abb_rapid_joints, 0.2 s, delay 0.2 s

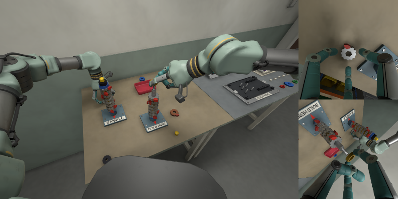R joints 105 36 -94 120 96 -50 40, 485 28 259, 32 68 -66, 27 60 75, 35, tips 0 28 102, 22 11 152, -22 11 152. L joints 97 41 -116 71 127 -84 147, 588 343 39, 0 0 -100, 10 -99 0, 61, tips 0 39 147, 34 -19 147, -33 -19 146. Torso joints 314. Base. Head 7 45. Camera 107 12 550, 70 9 -71, 13 -99 0
T_ROB_R: MoveAbsJ [105.2,36.0,-93.7,119.9,95.7,-50.0,40.4], vmax, fine, tool0;
T_ROB_R: g_MoveTo 35.3;
T_ROB_R: Set_thumb [0.0,27.9,102.0];
T_ROB_R: Set_index [21.8,10.9,151.7];
T_ROB_R: Set_middle [-22.3,11.0,151.9];
T_ROB_L: MoveAbsJ [96.9,41.0,-116.2,71.0,126.8,-84.5,147.1], vmax, fine, tool0;
T_ROB_L: g_MoveTo 61.1;
T_ROB_L: Set_thumb [0.0,38.5,146.6];
T_ROB_L: Set_index [33.6,-19.5,146.9];
T_ROB_L: Set_middle [-33.3,-18.9,146.5];
Set_torso [313.6];
Set_base [0.0,0.0,0.0];
Set_head [7.3,45.2];

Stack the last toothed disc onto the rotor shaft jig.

T_ROB_R: MoveAbsJ [99.5,36.8,-94.6,121.8,86.5,-48.2,42.7], vmax, fine, tool0;
T_ROB_R: g_MoveTo 20.9;
T_ROB_R: Set_thumb [0.0,27.9,101.3];
T_ROB_R: Set_index [18.0,10.2,150.9];
T_ROB_R: Set_middle [-18.6,10.4,151.2];
T_ROB_L: MoveAbsJ [94.3,40.6,-115.9,70.4,124.7,-81.9,146.4], vmax, fine, tool0;
T_ROB_L: g_MoveTo 61.7;
T_ROB_L: Set_thumb [0.0,39.1,146.1];
T_ROB_L: Set_index [33.7,-19.6,146.8];
T_ROB_L: Set_middle [-33.4,-19.0,146.4];
Set_base [0.1,-0.2,0.0];
Set_head [7.5,45.2];
